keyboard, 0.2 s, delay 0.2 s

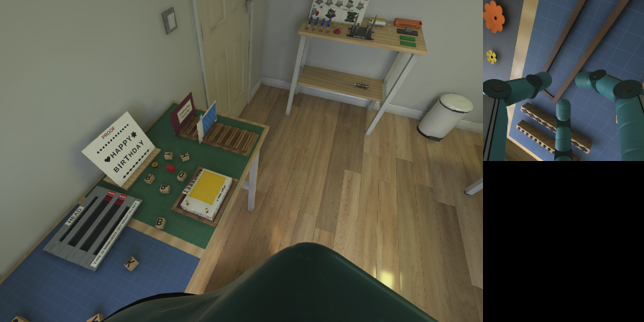R -584 650 -207, -22 91 -36, 50 42 76, 32, tips 0 -24 153, 21 12 152, -21 12 152. Base. Head -52 52. Camera 737, 0 78 62, 100 0 0

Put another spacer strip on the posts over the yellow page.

> a1 s2 x1
